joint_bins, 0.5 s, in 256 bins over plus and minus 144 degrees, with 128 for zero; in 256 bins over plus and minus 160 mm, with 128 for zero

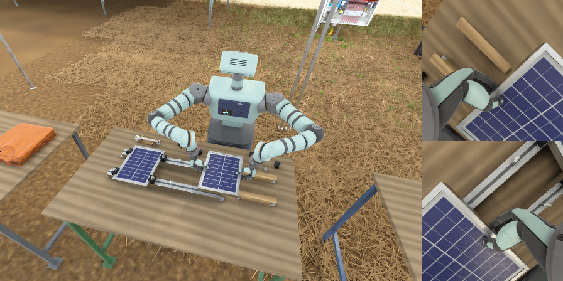R joints 77 54 -51 100 -119 104 -62, 519 -85 115, 0 82 -57, 0 -57 -82, 14, tips 13 25 104, 19 51 106, 3 53 105. L joints 89 59 -70 100 -104 88 -57, 520 85 114, 1 -82 -57, 0 -57 82, 14, tips 14 -26 104, 20 -52 105, 5 -53 106. Torso joints 203. Base. Camera 1173 47 966, -71 -12 -70, -19 98 3

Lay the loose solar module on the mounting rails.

128 128 128 128 128 128 128 0 128 128 128 128 128 128 128 128 128 128 129 128 128 128 128 128 0 128 128 128 128 128 128 128 128 128 128 133 39 127
